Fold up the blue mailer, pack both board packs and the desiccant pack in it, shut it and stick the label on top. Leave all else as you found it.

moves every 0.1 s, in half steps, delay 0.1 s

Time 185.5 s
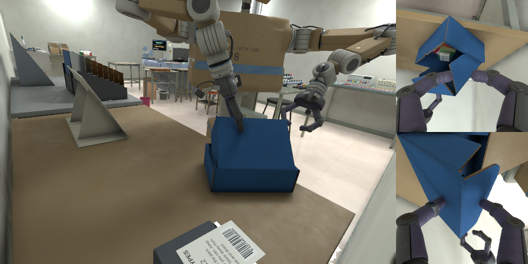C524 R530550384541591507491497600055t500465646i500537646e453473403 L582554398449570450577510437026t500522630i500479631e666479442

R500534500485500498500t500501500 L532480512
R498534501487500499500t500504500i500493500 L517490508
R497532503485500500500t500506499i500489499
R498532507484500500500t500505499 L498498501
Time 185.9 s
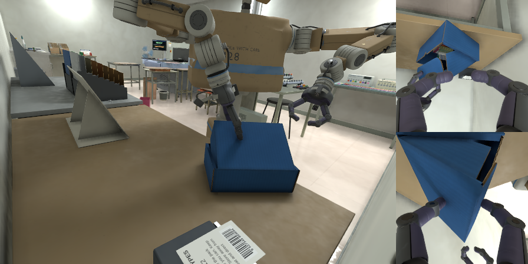C524 R530557384543590497491508599055t500466646i500538646e451478403 L587550400449570450577510437026t500522630i500479631e672477449

R498528509481500499500t500502500
R498520507i500490499
Rt500500501i500491499
R498506499t500499501i500493499
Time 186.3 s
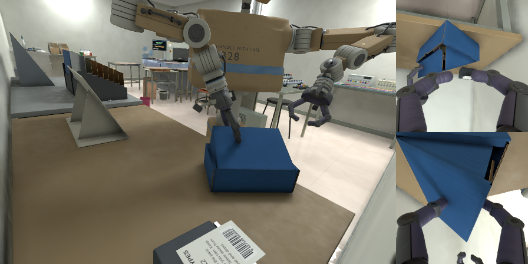C524 R530560385544589487491519598052t500469645i500537647e449481404 L587550400449570450577510437026t500522630i500479631e672477449

Rt500498501i500495499
Rt500498501i500496500
Rt500499501i500497500
Ri500495499
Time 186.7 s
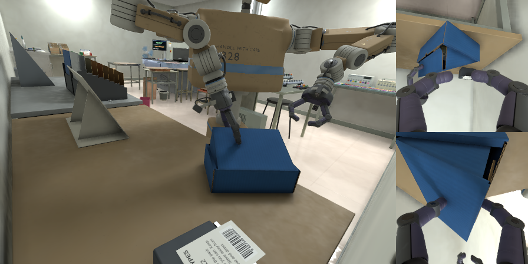C524 R530561385544589487491518598055t500467646i500538647e449482404 L587551399449570450577510437026t500522630i500479631e672477449

Rt500501500i500490498 L498496501
Rt500502500i500488498
hold
Rt500503500 L499498502
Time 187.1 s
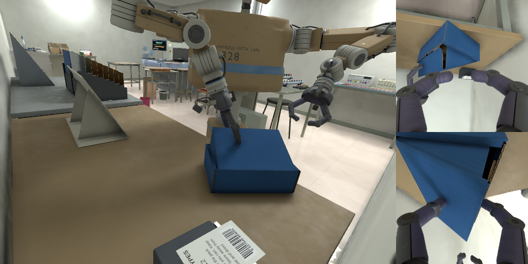C524 R530561385544589487491518598055t500467646i500538646e449482404 L587550399449570450577510437026t500522630i500479631e672477449

Rt500502500i500491499
Ri500492499
Rt500501500i500494499
R499506504500500500500i500497500
R501514512496498501500t500500501i500499500
R501520518501498502500t500499500i500501500
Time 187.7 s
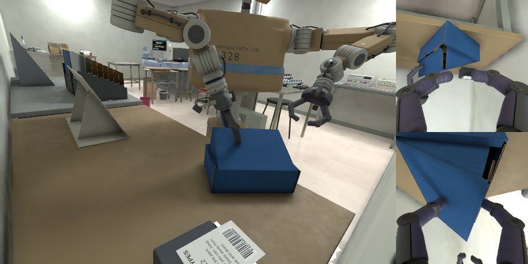C524 R530561385544589487491519598055t500466646i500538647e449482404 L587550399449570450577510437026t500522630i500479631e672477449

R501520518511498501500
R501518518521498501500
R500516515527498501500i500499500
R499514513528500503500
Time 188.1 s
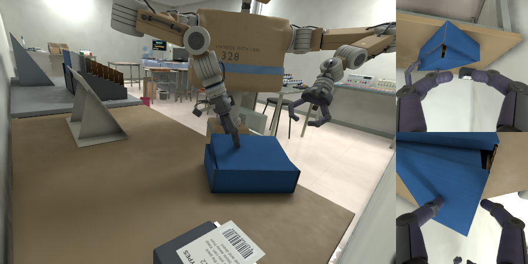C524 R530565388543590491490514599059t500462646i500538647e449484404 L587550399449570450577510437026t500522630i500479631e672477449

R498512509526500504500t500504500
R500510506521500503500
R499508504515500500500t500504500
R499508504509500502500t500504500
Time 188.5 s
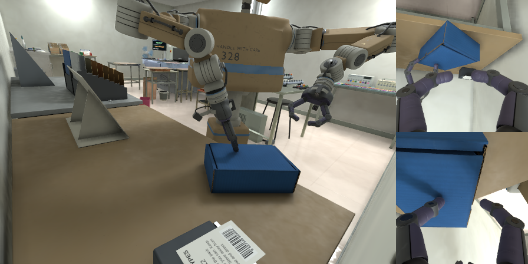C524 R530567390542591506490498600058t500463646i500538647e453485403 L587550399449570450577510437026t500522630i500479631e672477449

R499506502504498501500
hold
hold
R499498504
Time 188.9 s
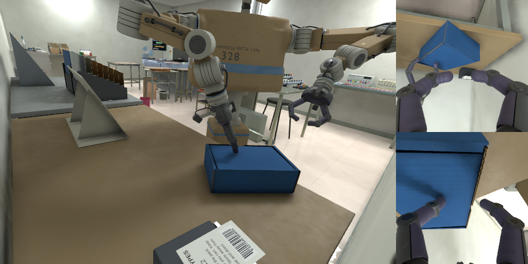C524 R530568390541591510490494599055t500465646i500537647e453486402 L587550399449570450577510437026t500522630i500479631e672477449

R500488506t500502499
R499474504
R498456501t500496500
R499458502
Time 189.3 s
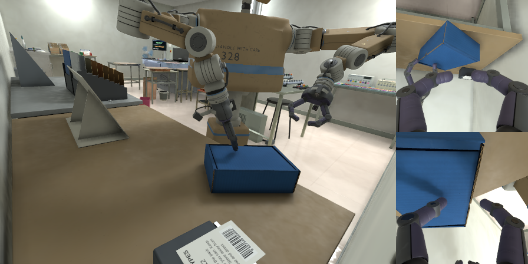C524 R530566390541591510490493599053t500468645i500537647e453484402 L587550399449570450577510437026t500522630i500479631e672477449

R499478502t500496501
hold
hold
hold
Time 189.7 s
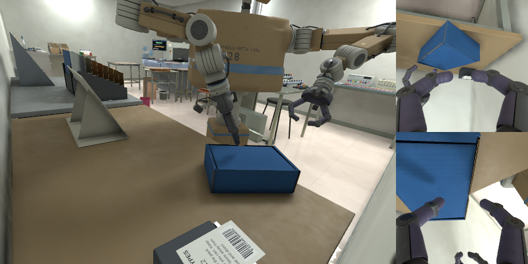C524 R530561390541591511490493599058t500463646i500537647e453481403 L587550399449570450577510437026t500522630i500479631e672477449

hold
R497490482485482500500t500505500i500494500e507484496
R496482462469462500500i500490500e512472497
R495482450461454500500t500505500i500495500e510472497
